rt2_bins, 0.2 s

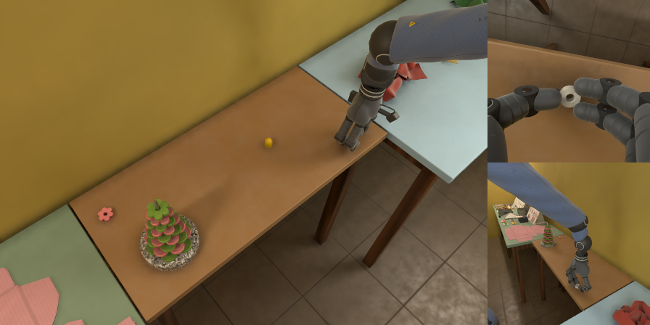R 163 -929 19, 2 4 -100, 58 82 4, 12, tips 0 -19 158, 15 15 160, -15 16 161. Base. Camera 378 -192 893, 8 -57 -82, -99 -13 0

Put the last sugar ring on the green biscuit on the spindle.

0 147 145 149 128 128 128 255 128 128 128 128 128 128 128 128 128 128 128 128
